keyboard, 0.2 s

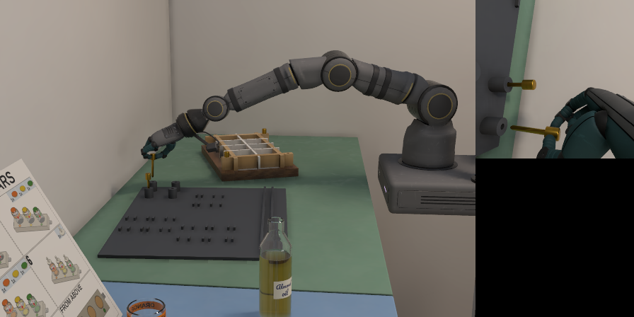R -227 435 1666, -49 75 43, -79 -18 -59, 4, tips 15 26 90, 16 48 92, 5 37 54. Base. Camera 1370, 0 25 97, 100 1 0

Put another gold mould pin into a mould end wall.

> d8 r28 w22 e1 x4
